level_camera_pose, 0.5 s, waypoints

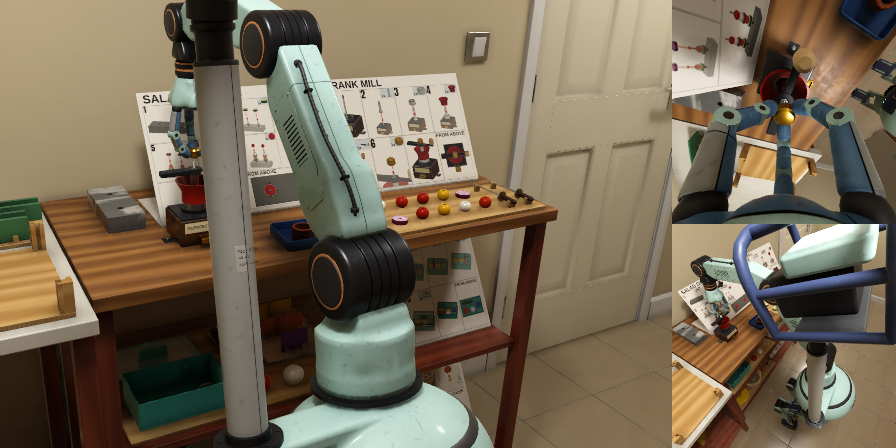R -273 410 1430, 1 100 1, 34 0 -94, 20, tips 0 -17 147, 16 9 147, -17 9 146. Base. Camera 600, 1 37 93, 100 -4 0
R432603607501600501534500406020t500500500i500500500m500500500 B500500500

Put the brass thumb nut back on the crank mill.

R432606608500600501537501407006t500508496i490493495m509494495
